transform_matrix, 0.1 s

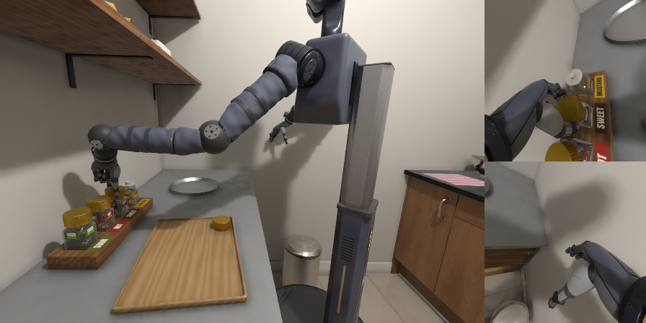R 442 -359 221, 0 0 -100, 100 0 0, 96, tips 15 -12 123, 21 106 124, 4 106 125, -13 107 122, -28 104 102. L 530 593 125, 0 0 -100, -96 30 0, 54, tips 20 -11 125, 22 -81 125, 4 -79 125, -10 -43 56, -22 -42 51. Base. Camera -249 866 395, 61 -76 -22, -78 -63 2
right matrix: -0.001 1.000 0.001 0.442 1.000 0.001 0.003 -0.359 0.003 0.001 -1.000 0.221; gripper: 0.096; thumb: 0.015 -0.012 0.123; index: 0.021 0.106 0.124; middle: 0.004 0.106 0.125; ring: -0.013 0.107 0.122; little: -0.028 0.104 0.102
left matrix: -0.296 -0.955 0.001 0.530 -0.955 0.296 0.004 0.593 -0.004 0.000 -1.000 0.125; gripper: 0.054; thumb: 0.020 -0.011 0.125; index: 0.022 -0.081 0.125; middle: 0.004 -0.079 0.125; ring: -0.010 -0.043 0.056; little: -0.022 -0.042 0.051
base: 0.000 0.000 0.000

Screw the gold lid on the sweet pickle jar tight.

right matrix: -0.001 1.000 0.000 0.442 1.000 0.001 0.004 -0.360 0.004 0.000 -1.000 0.221
left matrix: -0.313 -0.950 0.001 0.530 -0.950 0.313 0.004 0.593 -0.004 0.001 -1.000 0.126; gripper: 0.059; thumb: 0.019 -0.008 0.125; index: 0.022 -0.085 0.125; middle: 0.004 -0.083 0.125; ring: -0.011 -0.042 0.056
